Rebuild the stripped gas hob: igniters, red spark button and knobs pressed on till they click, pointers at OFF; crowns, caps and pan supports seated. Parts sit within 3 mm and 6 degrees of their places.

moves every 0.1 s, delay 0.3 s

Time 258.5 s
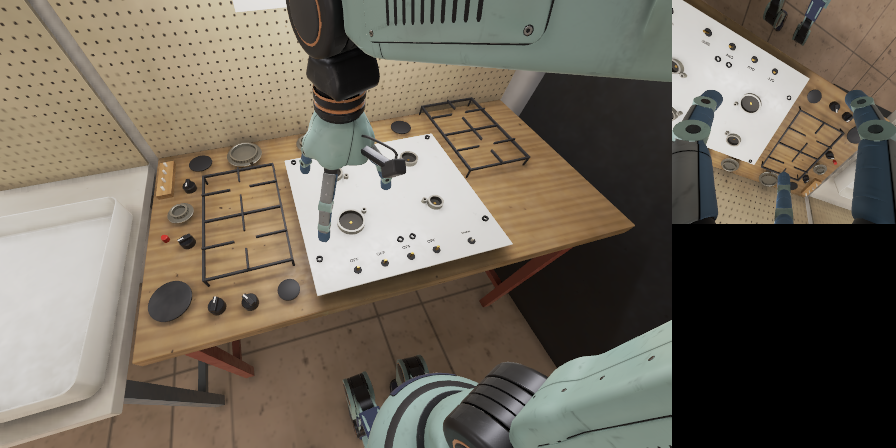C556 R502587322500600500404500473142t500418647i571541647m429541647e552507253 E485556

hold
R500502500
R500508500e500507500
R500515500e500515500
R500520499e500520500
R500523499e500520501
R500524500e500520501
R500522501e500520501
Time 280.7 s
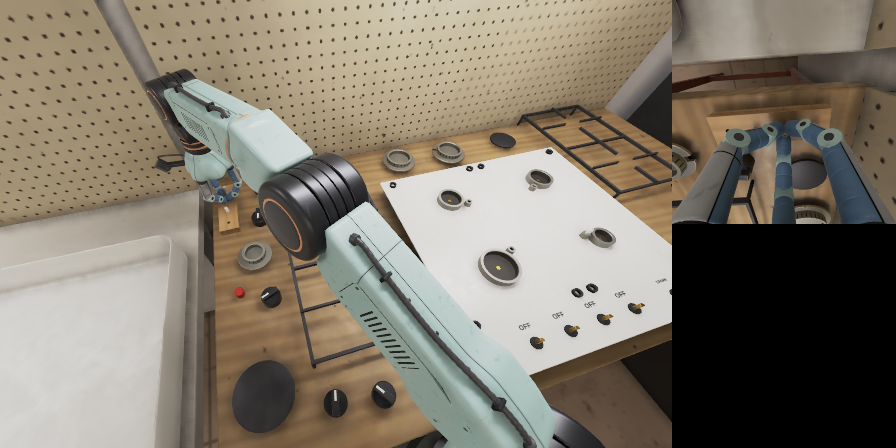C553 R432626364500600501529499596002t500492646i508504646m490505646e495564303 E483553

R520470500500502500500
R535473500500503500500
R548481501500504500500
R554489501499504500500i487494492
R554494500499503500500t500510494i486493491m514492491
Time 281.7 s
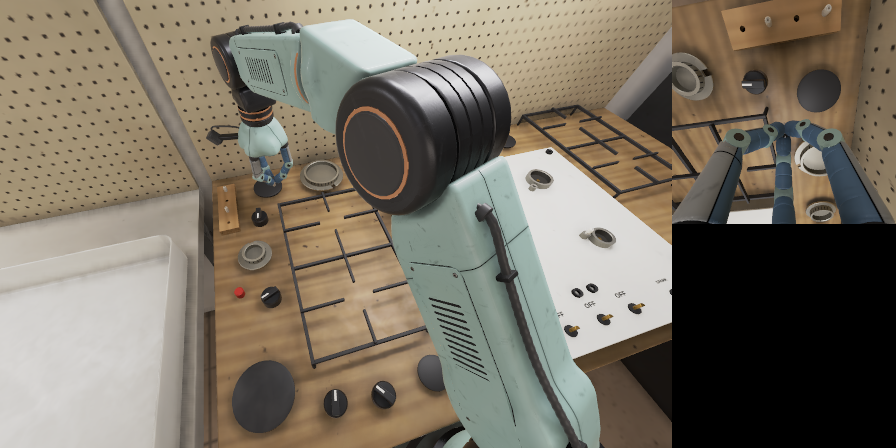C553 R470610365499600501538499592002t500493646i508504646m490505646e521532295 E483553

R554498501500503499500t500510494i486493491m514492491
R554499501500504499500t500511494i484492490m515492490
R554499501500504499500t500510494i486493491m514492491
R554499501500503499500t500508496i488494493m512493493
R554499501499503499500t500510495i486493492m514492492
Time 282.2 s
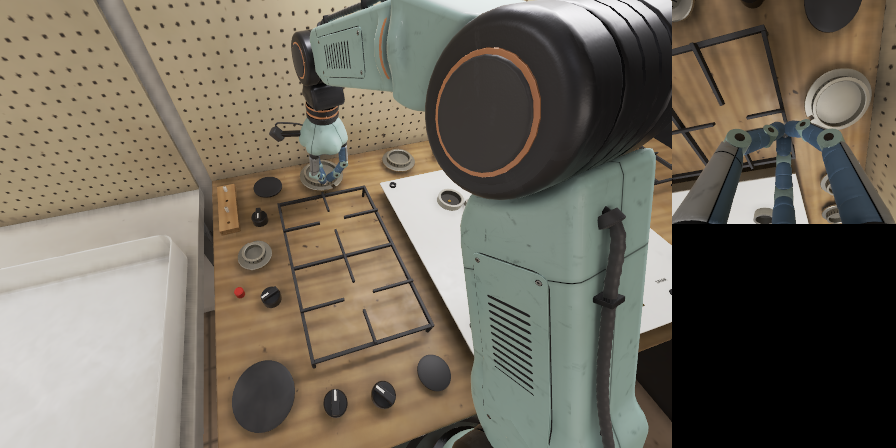C553 R500610366499600501545499589002t500493646i508504646m490505646e535523288 E483553

R554499501499504500500t500508496i487494493m512493493
R554498501500504500500t500509495
R554499501500504499500t500508496i488495493m512494493
R554499501500504499500
R555499501500504499500t500509495i487494492m514493492
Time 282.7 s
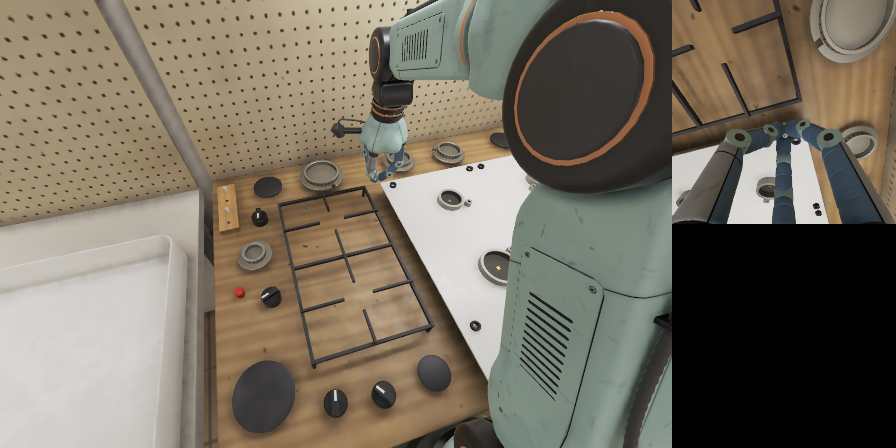C553 R530609366499600501551500586002t500493646i508505647m490505646e544519284 E483553

R555498501500503499500t500508496i488495493m512494493
R553499501500503499500t500509495i487494492m513493492
R553499501500504499500t500510494i486493491m514492491
R554499501500504499500t500508495i487494492m513493492
R555499501500503499500t500508496i488495493m512494493
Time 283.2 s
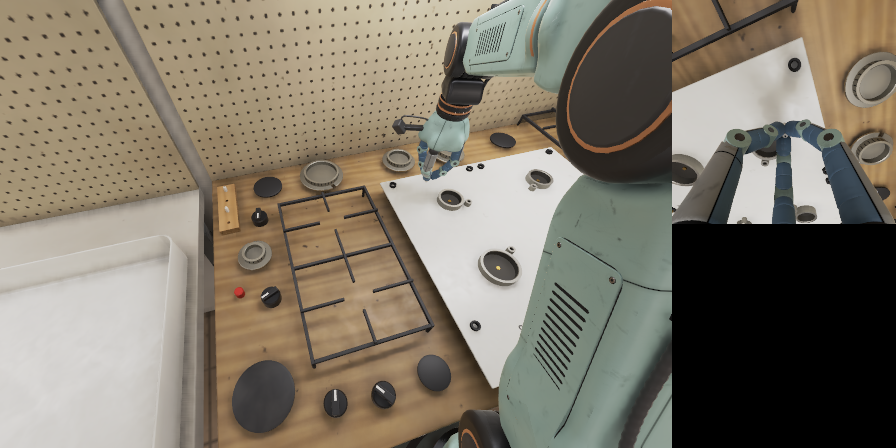C553 R562609367499600501557500582002t500493646i508505646m490505646e551519284 E483553

R554499502500503499500t500509495i487494492m514493492
R554499501500504499500t500508496i488495493m512494493
R554499501500504499500t500509495i487494492m514493492
R553499501500503499500t500508496i488495493m512494493
R553499501500503500500t500509495i487494492m514493492
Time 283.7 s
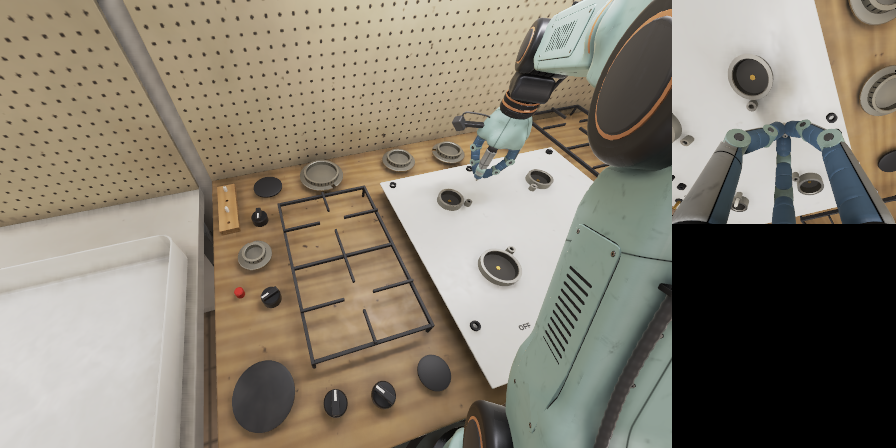C553 R592608368499600501562500578002t500493646i508505646m490505646e560521289 E483553

R552499502500504500500t500508496i488495493m512494493
R542499501500503499500
R531499500m513493492
R516499500501501499500m512494493
hold
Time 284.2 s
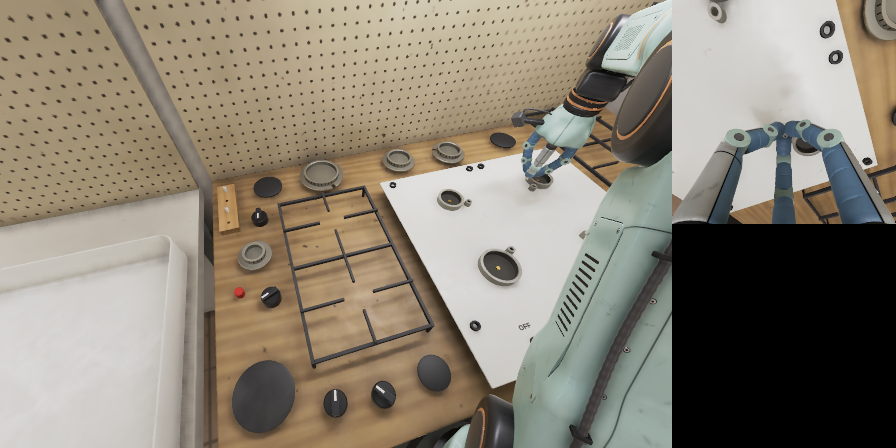C553 R618607369499600500567500575002t500493646i508505646m490505646e573528295 E483553

R500500500
hold
R500502500
R499507501500500497500
R498513501500500495500
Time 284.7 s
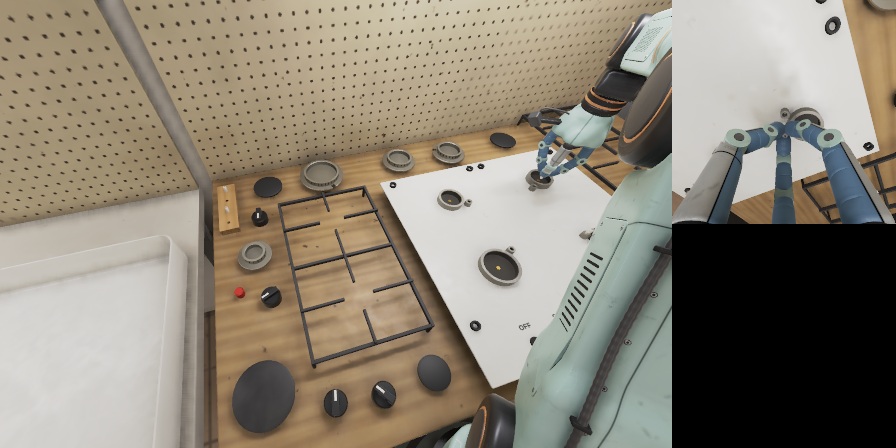C553 R621607369500600501567499574002t500493646i508505646m490505646e575529296 E483553

R498514501
R499513500
R500510500
R500508500
hold
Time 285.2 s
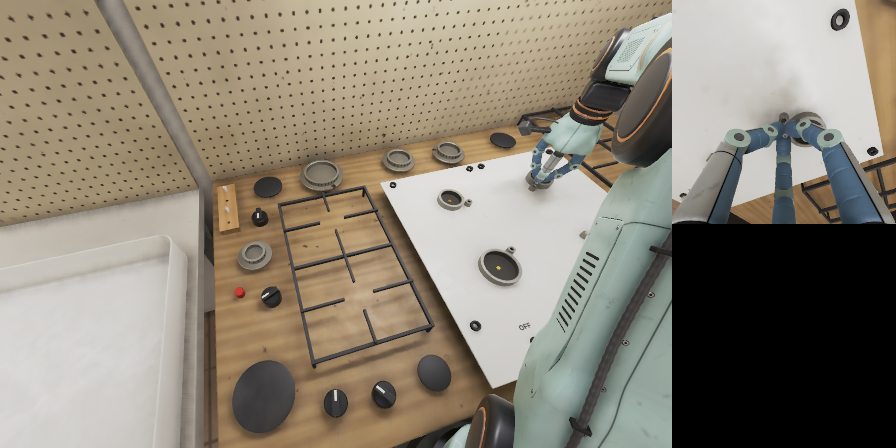C553 R620613369504600501567496574002t500493646i508505646m490505646e573529296 E483553

R500501500
R500500500
hold
R500501500
R500504500
R500508500
R500510500
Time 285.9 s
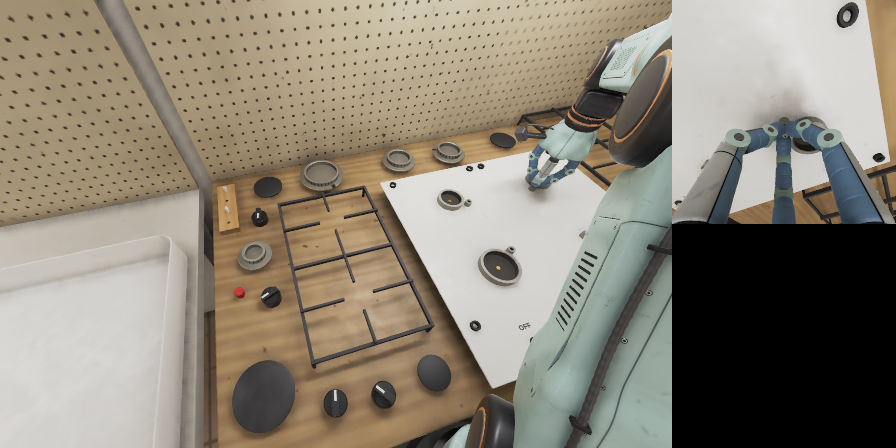C553 R620615369504600501567496574002t500493646i508505646m490505646e574529297 E483553

R500511500m514494492
R500507500t500509495i486494492m515493491
R500501500t500511494i485491491m515492491
R500500500t500512493i485491490m516491490
hold
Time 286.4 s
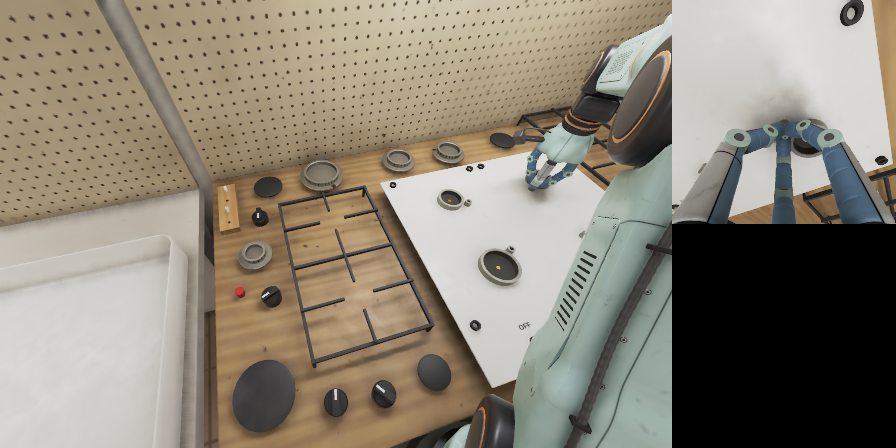C553 R621617370505600502567495574002t500493646i507505646m490505646e574529298 E483553

Ri484491490
hold
Rt500509495i488493493m512493493
R500500500t500503499i496498498m504498498
Rt500499500i501500500m499501500
R500499500t500497500i503501500m497501500
Rt500495500i504502500m496502500
R500498500t500488500i509505500m491505500
R499496500m494504500
R493491500500499500500t500493500i505503500m497502500
